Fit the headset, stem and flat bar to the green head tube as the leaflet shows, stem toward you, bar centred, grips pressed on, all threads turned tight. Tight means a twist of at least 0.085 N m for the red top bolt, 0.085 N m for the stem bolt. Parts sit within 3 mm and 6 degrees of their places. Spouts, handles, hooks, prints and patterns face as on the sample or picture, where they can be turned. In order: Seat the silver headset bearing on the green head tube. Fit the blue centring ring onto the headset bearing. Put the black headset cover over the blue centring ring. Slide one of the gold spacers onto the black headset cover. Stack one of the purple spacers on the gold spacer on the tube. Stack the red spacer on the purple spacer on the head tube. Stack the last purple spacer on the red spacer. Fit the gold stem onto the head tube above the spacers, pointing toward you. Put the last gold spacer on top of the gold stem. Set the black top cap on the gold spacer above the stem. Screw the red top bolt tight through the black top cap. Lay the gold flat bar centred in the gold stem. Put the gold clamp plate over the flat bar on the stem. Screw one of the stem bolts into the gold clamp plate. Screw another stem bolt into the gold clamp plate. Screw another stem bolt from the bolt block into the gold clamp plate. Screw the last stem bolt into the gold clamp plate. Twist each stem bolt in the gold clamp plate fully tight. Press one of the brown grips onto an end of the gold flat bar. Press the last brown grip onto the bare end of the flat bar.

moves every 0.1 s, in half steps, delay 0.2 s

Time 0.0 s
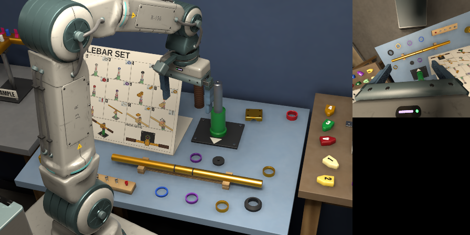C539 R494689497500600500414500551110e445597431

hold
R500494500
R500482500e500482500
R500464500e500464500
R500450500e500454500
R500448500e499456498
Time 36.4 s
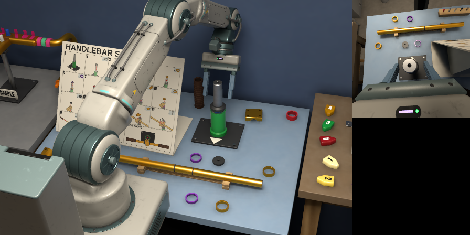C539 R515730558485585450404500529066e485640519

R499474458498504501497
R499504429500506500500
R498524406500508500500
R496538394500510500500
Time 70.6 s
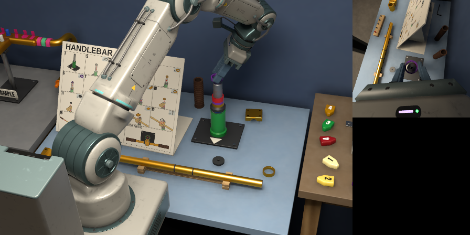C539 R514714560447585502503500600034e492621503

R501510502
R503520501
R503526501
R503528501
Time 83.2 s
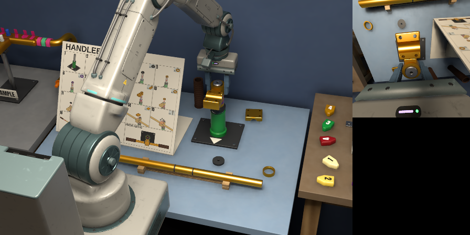C539 R516728559500600500404500529043e480611502

hold
R500506500500500500519
hold
hold
hold
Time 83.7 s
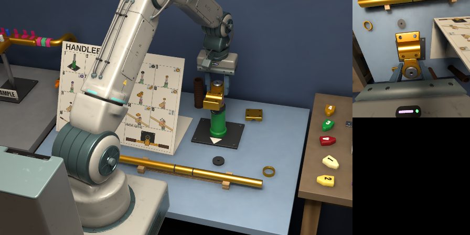C539 R516728559500600500404500529062e480612502

hold
hold
R500482500
R499464498
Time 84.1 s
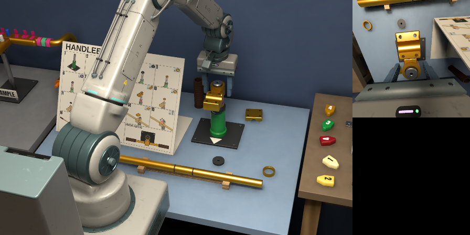C539 R516728559500600500404500529062e480612502

R503446495497500499500
R508442487496498501500
R525448466489494504500
R545464439479490505497
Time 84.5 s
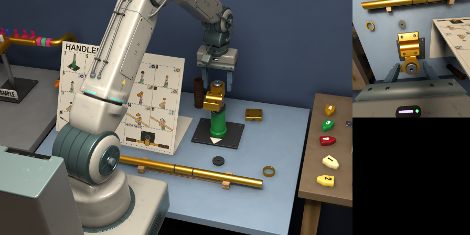C539 R516722559500600500404500529062e478609500

R562486416471486508500
R569508403469484508500
R570530401466484507500
R567546406468486504500
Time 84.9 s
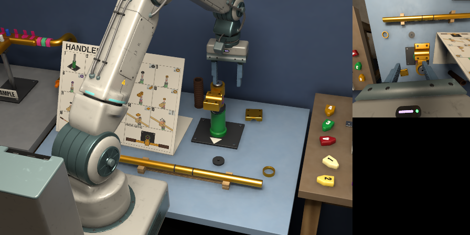C539 R524714548497599487403500523059e481607497

R562562414470486504500
R557570420472486503497
R550578430475488502500
R544582443481490500500
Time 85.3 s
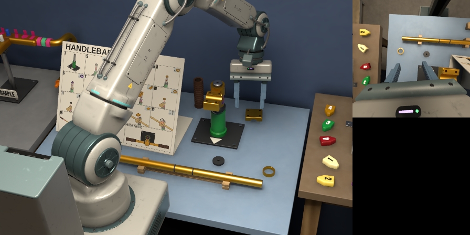C539 R538723529495594465401500512059e490615499

R534584457485492499500
R525582468489494499500
R516580478492496501500
R512574485496498499500
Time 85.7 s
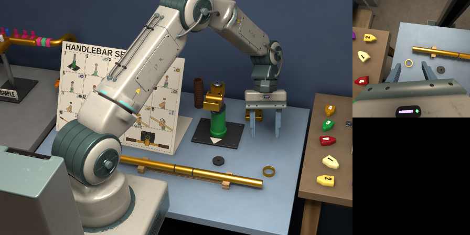C539 R547740516497587451400500505056e498629504

R506564492497498499500
R503554497
R500532500
R500512500
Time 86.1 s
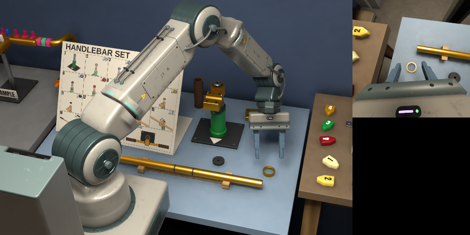C539 R550755512498585447400500503056e502641507

hold
hold
R500510500
R501524497
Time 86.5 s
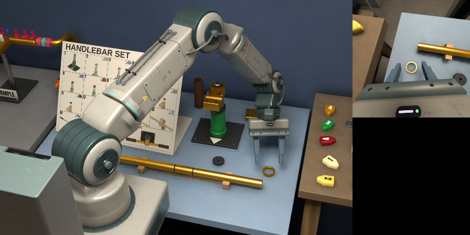C539 R550759512499585447400500502056e503644508

R501536497
R502538499
R500532500
R500520500
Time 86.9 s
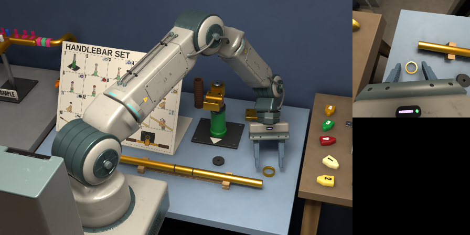C539 R550764512499585447400500502056e504647509

R500510500
hold
hold
R501500502
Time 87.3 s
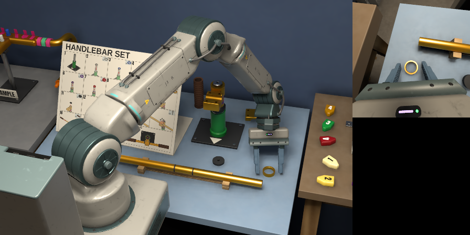C539 R550768512498585447400500502056e505651509

R501498502500500500460
R500498500499500498460
R498498501499500498460
R498498501500500500490
R500500500500500500490
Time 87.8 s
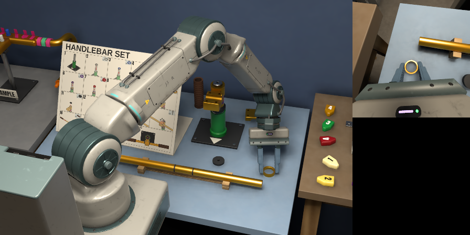C539 R550768512499585447400500502034e504651510

R502500499500500500490
hold
hold
hold
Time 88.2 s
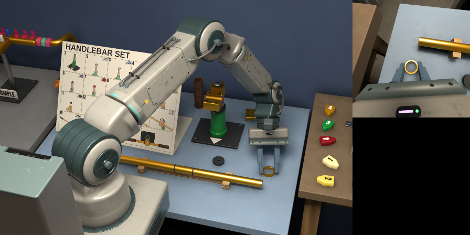C539 R550768512499585447400500502034e504651509

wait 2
R497478503500502500500
R491452510500504500500
R480422523500508500500
R472406535500512500500
R465398546500516500500
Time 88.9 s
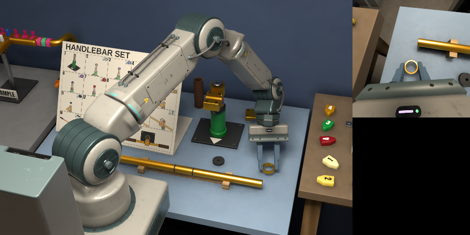C539 R549763513498585447400500504034e503647509

R458396552500518500500
R456398557501518502500
R455400560499520503500
R451406563498522501500
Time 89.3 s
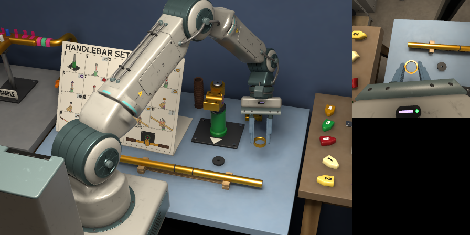C539 R542743522493585448401501514034e497635508

R449410568500522500500
R444416573500524500500
R441422577500526500500
R439436582500526500500
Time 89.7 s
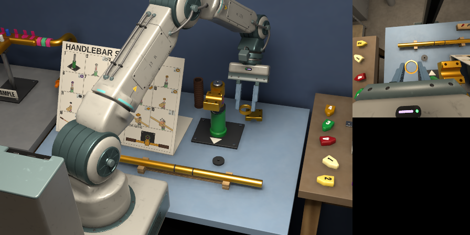C539 R532723535485585449404500528034e490627509

R438452580501526502500
R448480566501522502500
R463508548501516502500
R482526527500510500500
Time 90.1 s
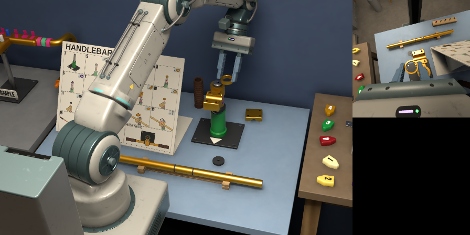C539 R520709551476585453411500545034e485628512

R493534511
R499522503
hold
R500500500
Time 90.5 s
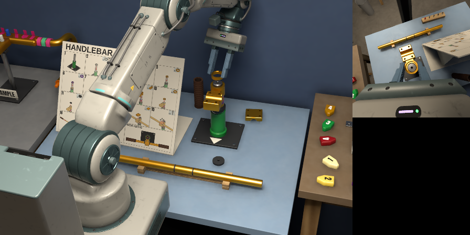C539 R515713558472585455415500553034e485633515

hold
R502502499
R501512497
R503524497
R502526499
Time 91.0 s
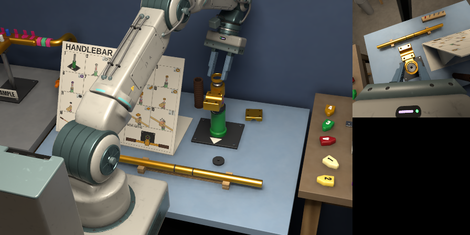C539 R515714558472585455415500552034e485634516

R502520499
R502512499
R501506497
hold
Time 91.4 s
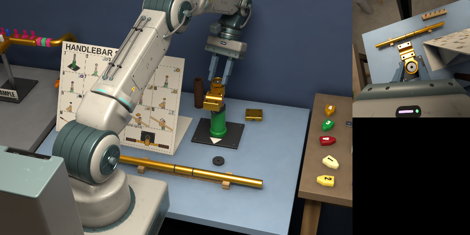C539 R515719558472585455415500552034e486636516

hold
R499502498498500501520
hold
hold
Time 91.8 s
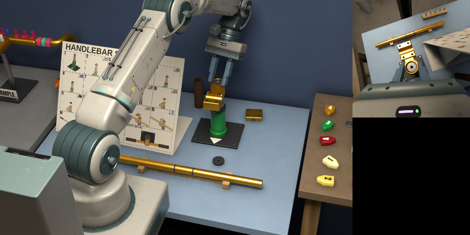C539 R515719558472585455415500552034e486636516

hold
hold
hold
R502484499502502499500
R505470496502508499500
